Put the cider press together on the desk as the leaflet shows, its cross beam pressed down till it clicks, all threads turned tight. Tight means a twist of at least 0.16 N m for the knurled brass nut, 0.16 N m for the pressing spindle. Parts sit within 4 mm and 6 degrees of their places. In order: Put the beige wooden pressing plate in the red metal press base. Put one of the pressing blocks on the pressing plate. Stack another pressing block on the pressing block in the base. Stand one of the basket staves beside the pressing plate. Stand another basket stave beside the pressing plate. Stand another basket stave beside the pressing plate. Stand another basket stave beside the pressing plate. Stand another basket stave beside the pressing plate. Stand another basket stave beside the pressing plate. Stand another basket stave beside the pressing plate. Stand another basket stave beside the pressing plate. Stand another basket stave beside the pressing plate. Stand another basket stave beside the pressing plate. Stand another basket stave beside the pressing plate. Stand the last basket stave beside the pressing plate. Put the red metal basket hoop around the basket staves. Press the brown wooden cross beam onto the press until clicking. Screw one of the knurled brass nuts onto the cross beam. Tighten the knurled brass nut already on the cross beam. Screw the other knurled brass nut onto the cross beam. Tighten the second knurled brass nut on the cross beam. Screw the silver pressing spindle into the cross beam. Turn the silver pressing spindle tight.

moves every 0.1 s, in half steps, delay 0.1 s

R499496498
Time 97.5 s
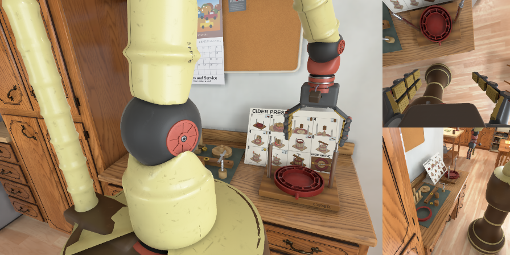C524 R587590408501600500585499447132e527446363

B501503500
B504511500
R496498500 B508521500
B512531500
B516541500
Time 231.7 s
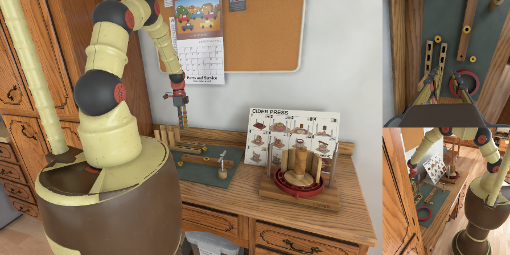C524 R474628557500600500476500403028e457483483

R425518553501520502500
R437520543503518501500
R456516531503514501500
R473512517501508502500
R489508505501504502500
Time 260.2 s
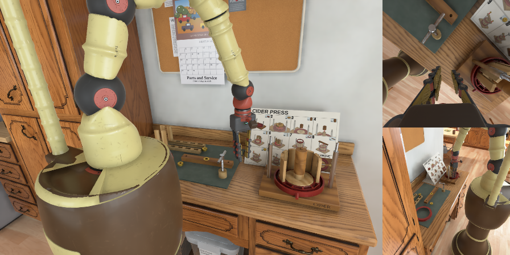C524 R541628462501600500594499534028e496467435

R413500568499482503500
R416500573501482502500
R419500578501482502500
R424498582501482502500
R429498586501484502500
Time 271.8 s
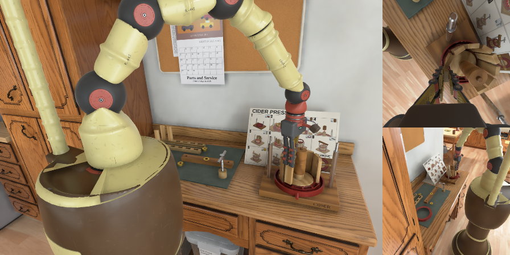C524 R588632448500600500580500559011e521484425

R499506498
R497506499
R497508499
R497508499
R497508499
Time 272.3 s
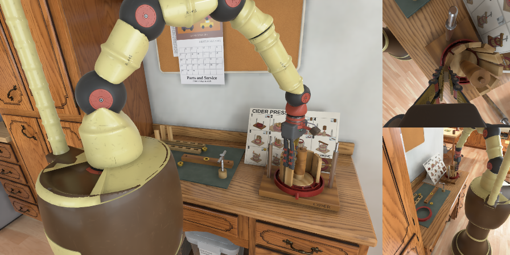C524 R588634447500600500581500559011e522486425

R496508500
R497508499
R497508499
R497506499
R497506499
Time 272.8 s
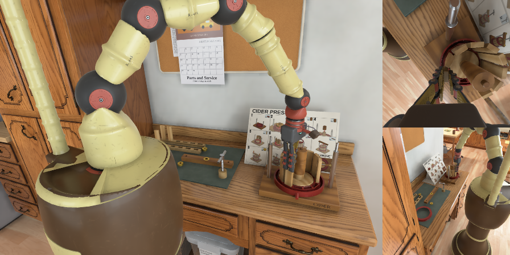C524 R588637447500600500581500559011e523488425

hold
R496496498
hold
hold
hold
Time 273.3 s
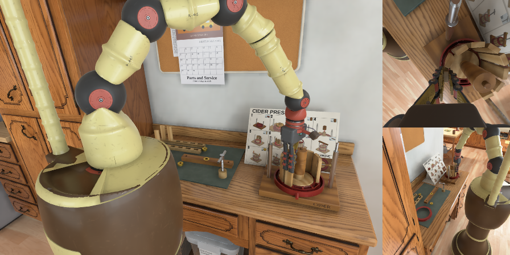C524 R588638447500600501581500559011e523489425

hold
hold
R497496499498500501511
hold
hold
hold
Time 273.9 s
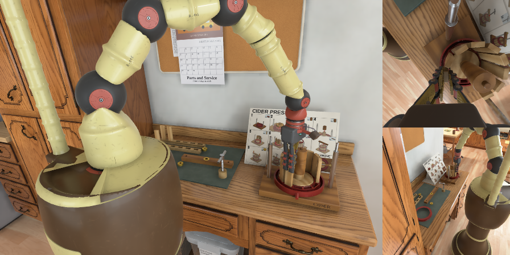C524 R588638447500600500581500559012e523489425

hold
hold
R497488499
R497472499
R494452502499500498506
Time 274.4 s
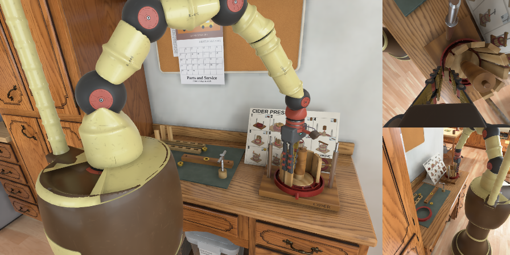C524 R588637447499600500581501559022e523489425

R486436504
R468434513500498500500
R441444526500494500500
R416464540498492501500
R402482547498492501500
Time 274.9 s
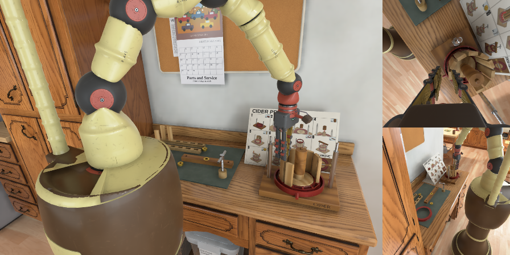C524 R580623451501600500579500561028e515477426

R400494552499492503500
R401502557501492502500
R407502562501492502500
R410502567501492502500
R413502572501492502500
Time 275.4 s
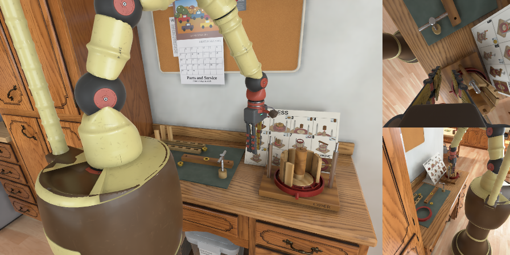C524 R555623467500600499575500567028e502469434

R417504577501490502500
R419504581501490502500
R420504582501492502500
R423504583501492502500
R424504585501490502500
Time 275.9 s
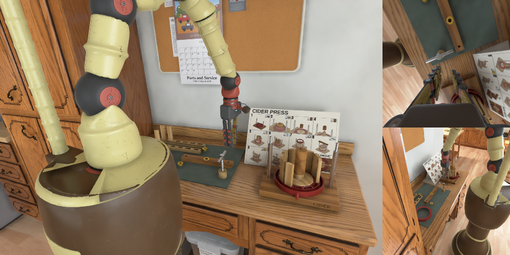C524 R533624488500600499569501572028e491468447

R428502587501490502500
R429504586501492502500
R430504588501492502500
R430504588503492501500
R430504588503492501500
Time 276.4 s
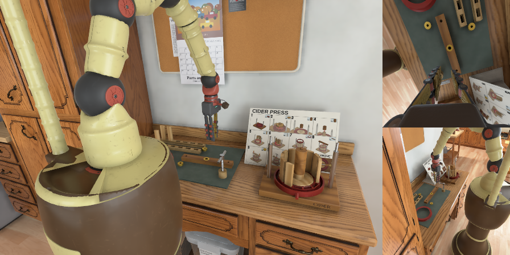C524 R514626511500600498563501578028e480471460

R430504588501492502500
R431502589501490502500
R433504588503490501500
R433504588503492501500
R432504587501492502500
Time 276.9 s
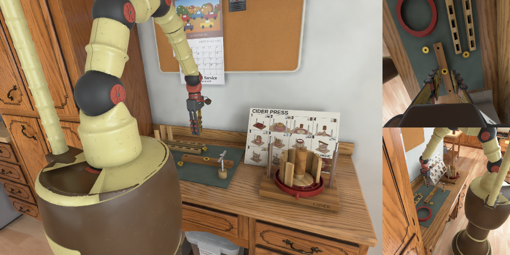C524 R496628535501600499557501582028e469477473

R432502587501492502500
R432502587503490501500
R431504585503490501500
R432504587503492501500
R432504587501492502500
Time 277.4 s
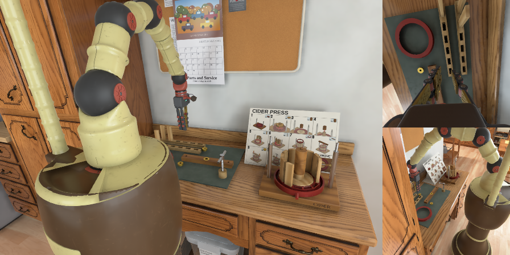C524 R477630559501600498550501587028e459486485

R432504587502492503500
R433504584504492502500
R433506581503492501500
R440508574503492501500
R451512560503492501500
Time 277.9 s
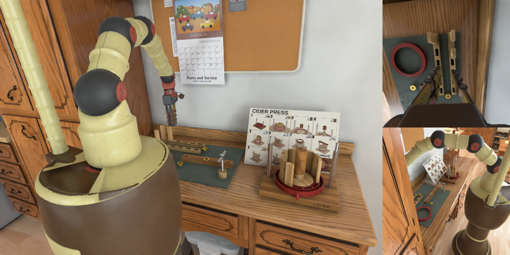C524 R459632582500600498543501590028e449499496

R464512544
R480512525501498502500
R490508511501498502500
hold
R500498496
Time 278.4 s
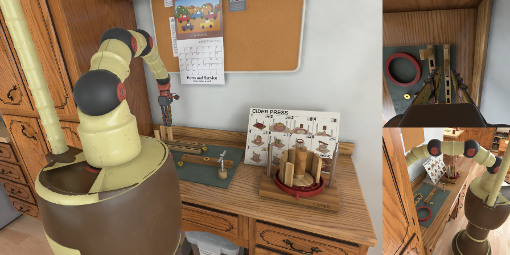C524 R452635591500600498540502592028e444511502

hold
hold
hold
hold
R504496495
hold
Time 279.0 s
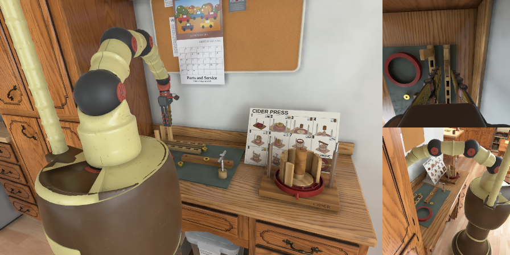C524 R452636591500600499540501592028e444511501

R504496495
hold
hold
hold
R501508497502500499500
R501524497503500498500
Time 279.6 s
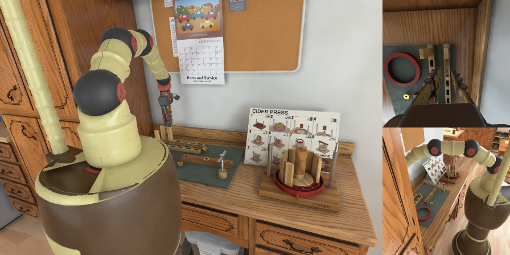C524 R452636591500600499540501592028e444511501

R502536496
R501534497
R501526497
R501514497
R502504496
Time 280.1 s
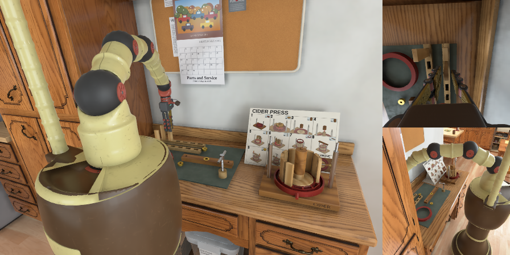C524 R452645591501600500540500592028e444517503

R501498494
hold
R500496496501500502479
hold
hold
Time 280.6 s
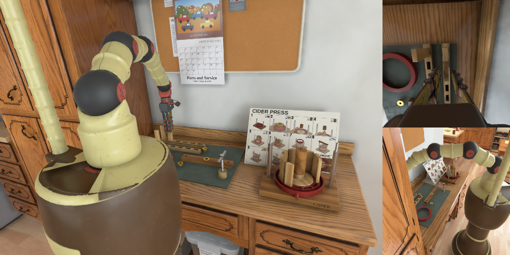C524 R452646591500600500540500592028e444517503

R501494497
hold
hold
hold
hold
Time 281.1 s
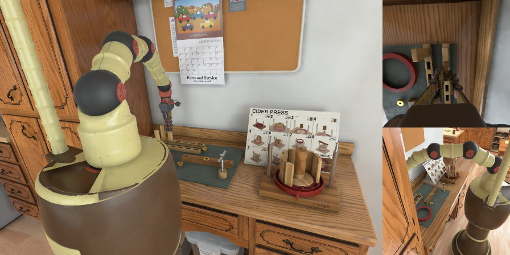C524 R453645591500600500540500592011e445517503

R500492496500500500496
R500478496
R501460494
R510450486500502500500
R520448473500504500500
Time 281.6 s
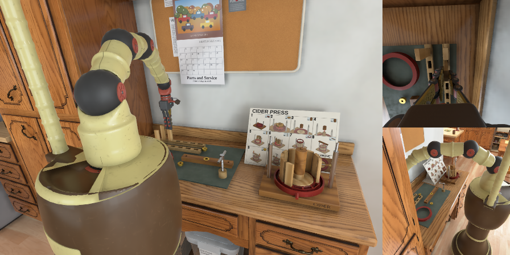C524 R453641591500600501540499592011e444514502

R536456448500512500500
R550460430500520500500
R560464416498526501500
R564466411498528501500
R566470410497528499500
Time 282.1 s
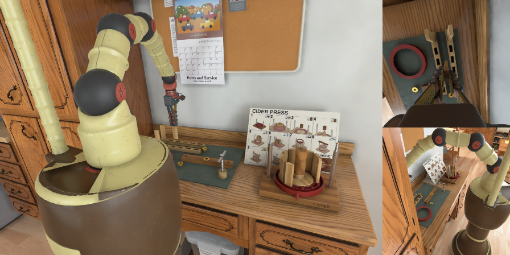C524 R464631575500600501554499584011e450496494

R566470410497528499500
R566470410497528499500
R565470408499528498500
R566472407499528498500
R566472407497528499500
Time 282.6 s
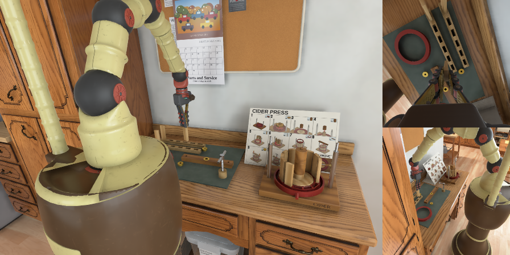C524 R482624552500600502574499568011e459481481

R566472410498528501500
R566474410498528501500
R566472410497528499500
R568472409497528499500
R566472410499528498500
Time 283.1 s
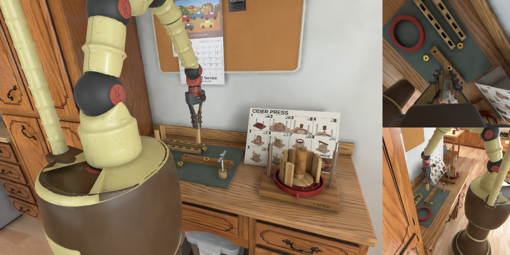C524 R499618528500600501589500547011e468469467

R566474410499528498500
R566474410497528499500
R568474409498528501500
R568472409498528501500
R568474409497528499500
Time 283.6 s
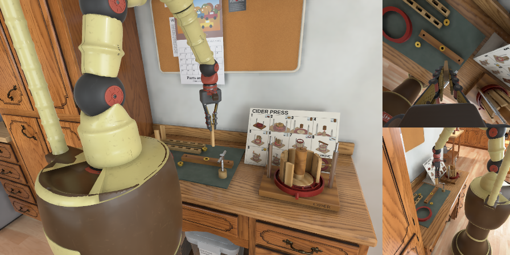C524 R517612504500600501597500522011e476461452

R566474410499528498500
R566474410499528498500
R567472412497528499500
R571472414497528499500
R573474417499528498500
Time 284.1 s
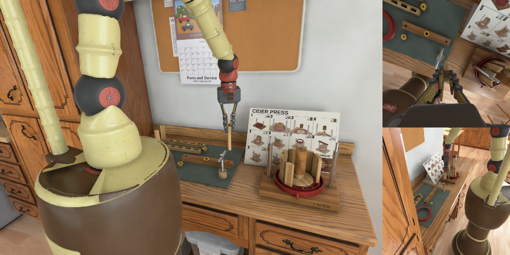C524 R535605481500600501600500497011e482456438

R574474419499528498500
R578472421497528499500
R582472424497528499500
R586472430499528498500
R589474435499528498500
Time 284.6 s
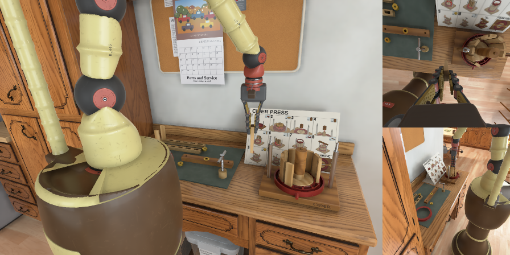C524 R555599460500600501596500471011e490454426

R593472445499528498500
R597472452500528500500
R602474463499528498500
R606478472499528498500
R605488482499528498500
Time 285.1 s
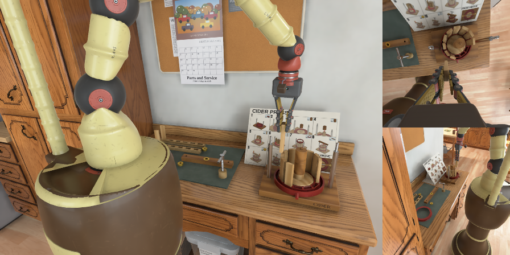C524 R581593447500600501585501448011e501458419

R603502486499526498500
R593528490499526498500
R583552492501526497500
R562578493501528497500
R544594495501526497500
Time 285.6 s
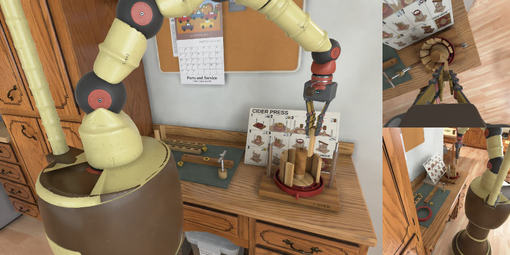C524 R607600444499600501570501428011e519474419

R525602498501520497500
R513598499500514496500
R503584501
R498566501
R496544500
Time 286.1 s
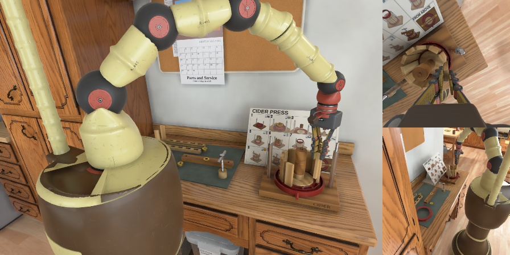C524 R613625443500600500559500419011e530493421

R494528499
R496512500
R496504500
hold
R497496499
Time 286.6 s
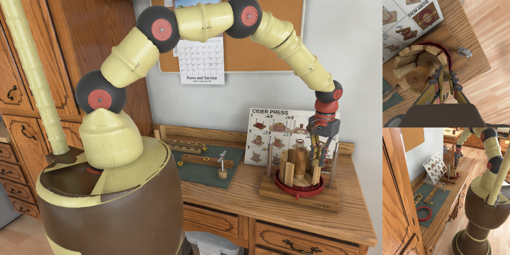C524 R613631443500600500559500420011e531498422

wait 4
R493496500
hold
R494494502
hold
hold
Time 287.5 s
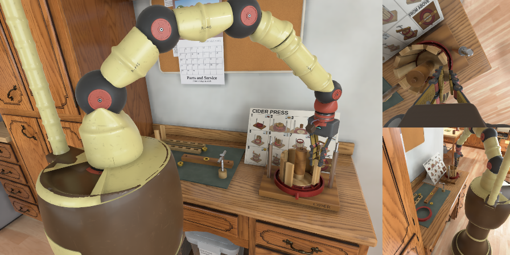C524 R612631443501600500559500420011e531497422

hold
R498498497
R500502496
R501504497499500503500
R497506499
R497506499500500500500
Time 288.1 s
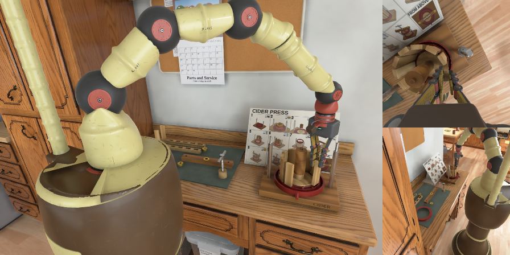C524 R613632443500600500559500420011e532499422

R496508500
R494508499
R497508499
R497508499
R497506499
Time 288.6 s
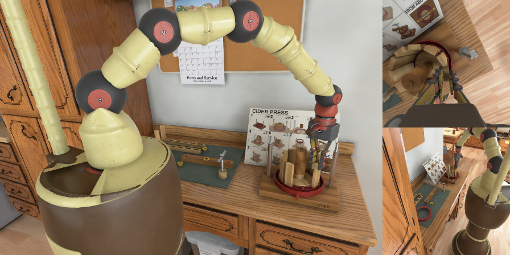C524 R613635443500600500559500420011e533501422

R497506499
R497508499
R497508499
R497496499
hold
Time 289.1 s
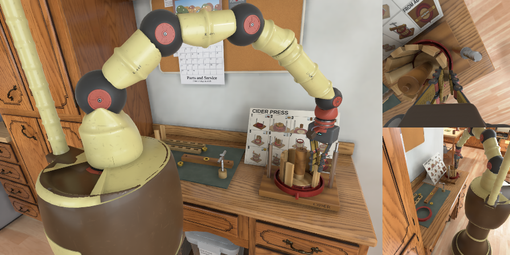C524 R613638443499600500559500420011e533503422

hold
hold
hold
hold
R497496499500500500511
hold
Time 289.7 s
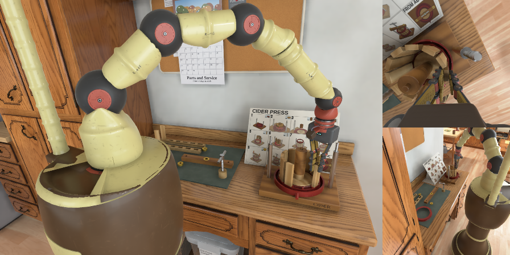C524 R613638443499600500559500420011e533503422

hold
hold
hold
hold
hold
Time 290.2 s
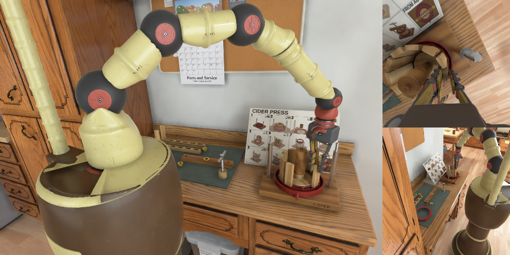C524 R613638443499600500559501420021e533503422

hold
hold
R496484500501500497500
R496466500
R496438500
